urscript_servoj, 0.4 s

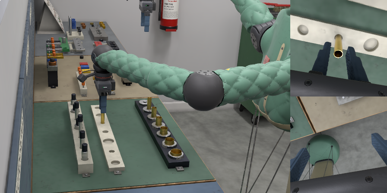R joints -19 124 27 118 -59 79 -142, 622 -401 305, 0 0 -100, 0 -100 0, 110. L joints 91 29 -93 91 -89 88 -113, 838 46 78, 0 0 -100, 9 -100 0, 28. Torso joints 604. Base. Camera 922 1613 737, -15 -92 -36, -99 14 5
servoj([-0.3288, 2.1667, 0.4738, 2.0541, -1.0382, 1.3793, -2.4698]) # right
rq_move(0) # right
servoj([1.5903, 0.5040, -1.6165, 1.5863, -1.5598, 1.5314, -1.9721]) # left
rq_move(191) # left
set_torso([0.604])
set_base([0.000, 0.000, 0.0000])

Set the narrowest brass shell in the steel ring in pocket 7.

servoj([1.5910, 0.5044, -1.6171, 1.5876, -1.5622, 1.5308, -1.9711]) # left
rq_move(233) # left
set_base([0.000, 0.000, 0.0002])
